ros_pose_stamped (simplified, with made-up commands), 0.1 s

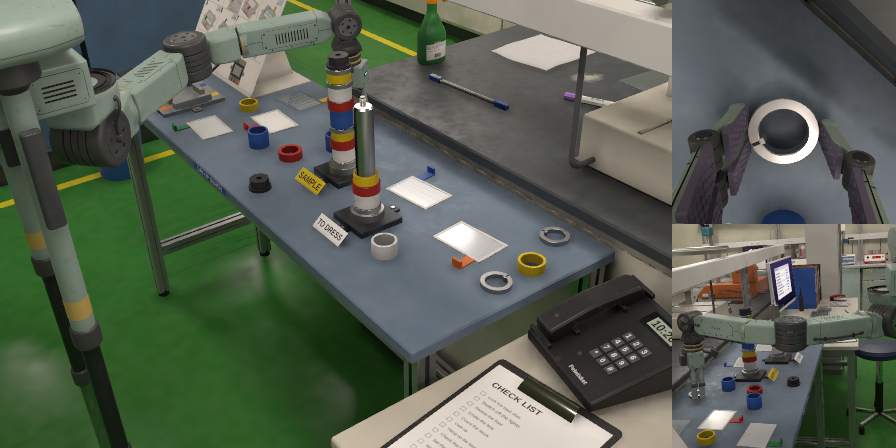R 879 133 26, 5 4 -100, 60 -80 0, 55. Base. Camera -83 -1357 843, 44 72 -53, 84 -55 -6
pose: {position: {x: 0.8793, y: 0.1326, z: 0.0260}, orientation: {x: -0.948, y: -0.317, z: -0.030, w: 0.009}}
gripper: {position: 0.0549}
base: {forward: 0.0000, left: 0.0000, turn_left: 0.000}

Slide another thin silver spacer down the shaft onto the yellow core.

pose: {position: {x: 0.8751, y: 0.1196, z: 0.0640}, orientation: {x: -0.944, y: -0.329, z: -0.026, w: 0.008}}
gripper: {position: 0.0536}
